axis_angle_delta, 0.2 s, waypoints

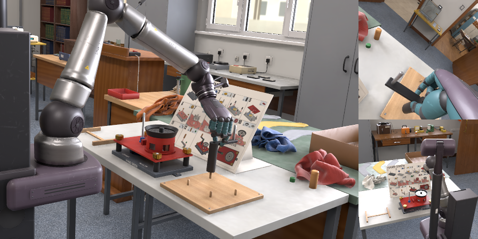R 523 -133 119, 0 0 -100, 2 -100 0, 5, tips 15 32 124, 15 61 125, 7 44 69, -10 40 61, -21 40 55. Base. Camera -405 -1067 489, 61 75 -23, 78 -61 8

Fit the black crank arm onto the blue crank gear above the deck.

position: 0.0 0.0 3.7; rotation: -0.07 0.11 0.99 0.5; gripper: 0.0; thumb: 0.4 3.0 -1.3; index: 0.6 -2.9 -1.4; middle: 0.0 0.0 -0.3; ring: 0.0 0.0 -0.3; little: 0.0 0.0 -0.2
base: 0.0 0.0 0.0
